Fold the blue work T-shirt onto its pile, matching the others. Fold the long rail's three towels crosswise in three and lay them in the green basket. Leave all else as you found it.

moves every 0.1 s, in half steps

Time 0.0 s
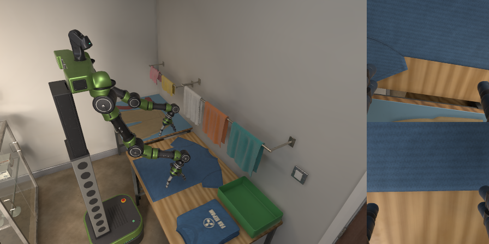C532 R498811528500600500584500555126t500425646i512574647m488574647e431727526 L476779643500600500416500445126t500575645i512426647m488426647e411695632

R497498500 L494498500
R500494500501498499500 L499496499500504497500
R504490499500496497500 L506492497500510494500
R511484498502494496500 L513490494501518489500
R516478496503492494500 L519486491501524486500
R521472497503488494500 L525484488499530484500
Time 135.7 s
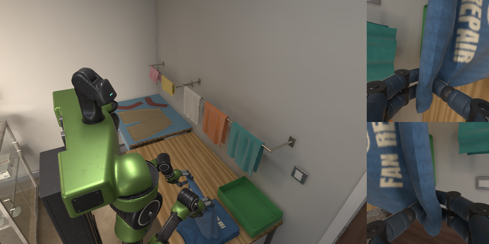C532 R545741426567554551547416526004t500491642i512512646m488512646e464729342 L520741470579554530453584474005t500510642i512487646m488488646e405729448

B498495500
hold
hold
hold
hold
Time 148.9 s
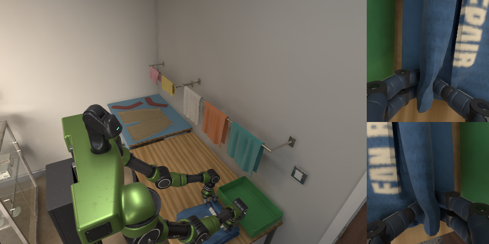C532 R588818447522594526583467546004t500491643i512512646m488511645e523736390 L563818491534594505417532454005t500510643i512488646m488488646e480736469

hold
R497500500
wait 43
R500494500503500497500t500510496m500491496 L501494501502500496500t500489495i500511496m500511496
R503492500505500493500t500503499i500495498m500496499 L503490503503500492500t500496498i500505498m500505498
R504490502506500489500t500491502i500506500m500507501 L506490503505500487500t500508501i500494500m500494500
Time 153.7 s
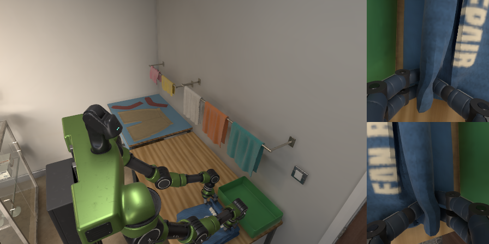C532 R588818447524593527582466545004t500490643i512512646m488512646e522737389 L563818492536593506418534455006t500510643i512488646m488487646e479737469

R507490502506500486500i500506501 L507490505508500485500t500508502i500495500m500495500
R507490505509500483500t500481502i500515500m500515500 L507490505509500483500t500517502i500486500m500486500
R510490505511500482500t500490502i500506501m500506501 L510488505511500482500t500510502i500493501m500494501
R510488505512500481500t500487501i500511500m500510500 L510488505512500481500t500516500i500489500m500489500
R510488505512500478500t500494500m500507500 L511488506512500478500t500507500
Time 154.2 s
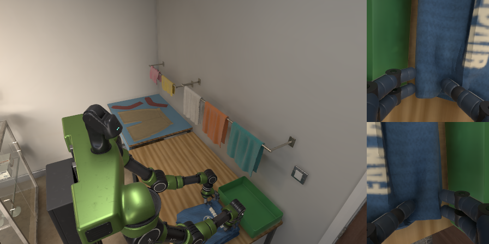C532 R590816448534588533578454543032t500474646i512523647m488523647e517742385 L566816493546588511422546457033t500526646i512476647m488477647e473742466

R511488506512500478500m500506500 L511490506512500478500t500504500
R514490509512500478500 L515490508511500479500
R518492511512500481500 L517492509509500481500
R518496511509500483500 L518494511511500482500
R521498511508500485500 L519498512509500486500
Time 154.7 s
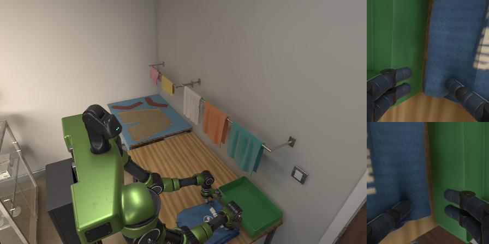C532 R594814450546579540570440538042t500470645i512529647m488529647e513746382 L569814495559579518430560461042t500531646i512471646m488471646e468745464

R521498511508500488500 L521498511508500488500
R518498511505500490500 L519498509505500490500
R514494509505500493500 L515494508503500492500
R507482505 L507482505
R499468499 L497468500
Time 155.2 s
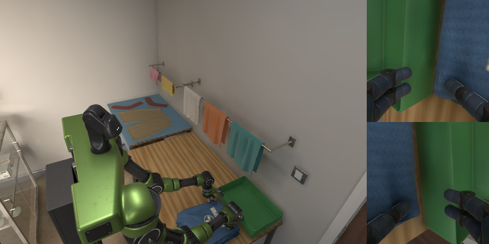C532 R598813452552574543566434536042t500469645i512529647m488529647e513745383 L573813497564574521435566464042t500530646i512471646m488471646e468745465

R483450491 L481452491501500499500
R467436481 L468436483
R452424474500500497500 L453424472501500499500
R439416466502500496500 L442414466502500496500
R431412460505500493500 L431412460505500493500
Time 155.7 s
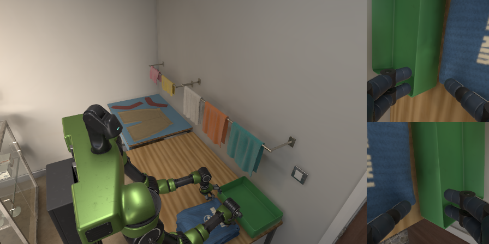C532 R591800449552573543565433536042t500469645i512529647m488529647e505750377 L567800494565573521435567464042t500530646i512471646m488471646e459750461

R426412457506500492500 L424412458506500492500
R426420457505500490500 L424420458506500492500
R428430460505500490500 L428430460505500490500
R439446466505500490500 L439446466505500490500
R450460472505500493500 L450460472
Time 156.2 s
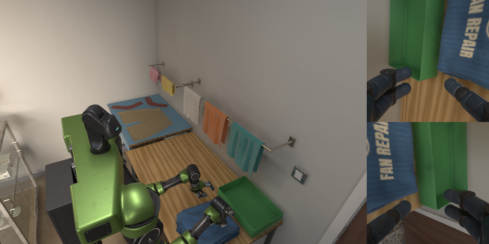C532 R577784441557568546560427533042t500469645i512529647m488529647e492757367 L552784485569568524440573467042t500530646i512471646m488471646e444756455

R470476482 L468476483
L486488491501500499500
hold
L499498499
hold
